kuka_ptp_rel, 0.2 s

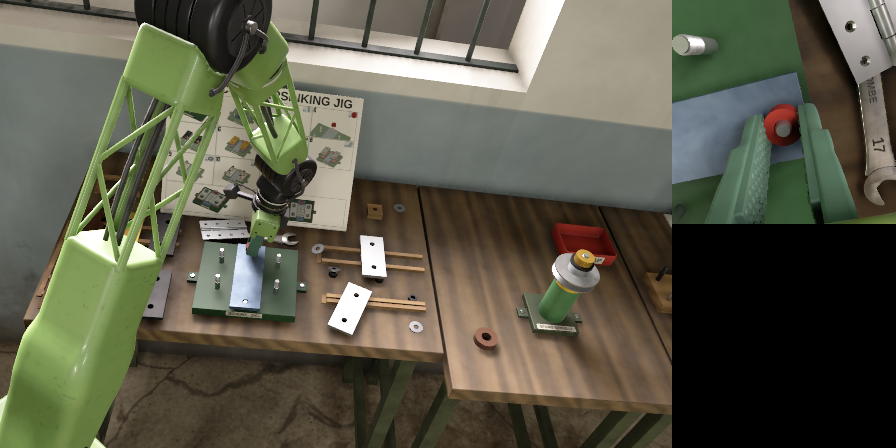R joints -8 28 125 18 34 -136, 639 123 29, -13 16 -98, 79 61 0, 21. Torso joints 539. Base. Camera -86 -463 1003, 64 35 -68, 60 -79 15

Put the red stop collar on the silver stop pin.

PTP_REL {A1 0.01, A2 0.11, A3 0.06, A4 0.08, A5 -0.16, A6 -0.10}
GRIP(10.1)
